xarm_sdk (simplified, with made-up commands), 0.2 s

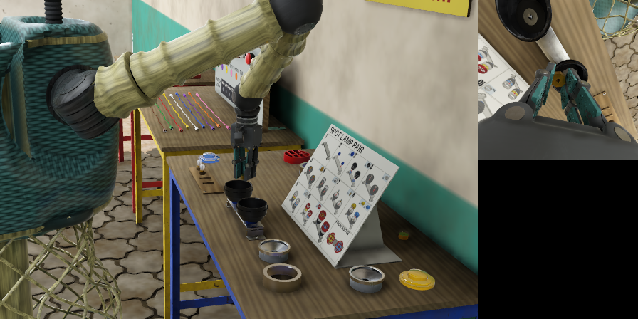R 561 -102 139, 1 1 -100, -44 90 0, 22. Base. Camera -313 -1633 751, 46 83 -31, 88 -48 3
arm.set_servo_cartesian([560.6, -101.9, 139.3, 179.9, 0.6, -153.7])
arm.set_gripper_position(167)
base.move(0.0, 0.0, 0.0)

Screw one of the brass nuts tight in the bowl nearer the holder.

arm.set_servo_cartesian([557.0, -81.1, 131.4, 179.9, 0.6, -144.3])
arm.set_gripper_position(143)
